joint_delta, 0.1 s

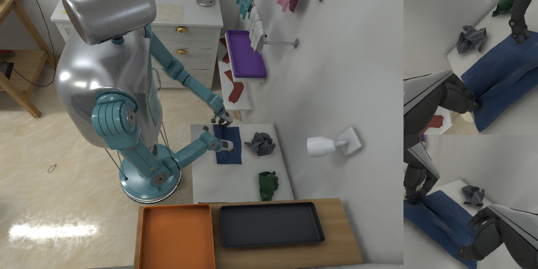R joints 17 14 -38 87 0 -53 45, 469 -96 53, 1 15 -99, 100 0 1, 52, tips 15 13 124, 21 80 125, 4 80 125. L joints 32 7 -49 66 6 -61 47, 486 74 25, -18 0 -98, -98 1 18, 0, tips 13 -37 125, 17 -51 125, 5 -52 126. Torso joints 366. Base. Camera 239 -595 1079, 10 50 -86, 99 -7 8

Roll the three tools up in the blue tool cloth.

R479500505509490539514500t500500500i500500500m500500500 Lt504473489i503516493m500509495 B500500500
